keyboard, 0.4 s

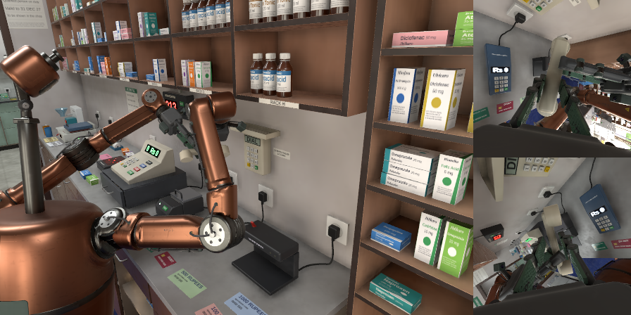R -108 341 1110, -22 68 70, 21 73 -65, 36. L -158 355 1115, 64 65 -42, 22 -67 -71, 33. Camera 737, -1 33 94, 100 4 0

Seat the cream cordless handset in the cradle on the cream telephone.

R> x36 L> x33
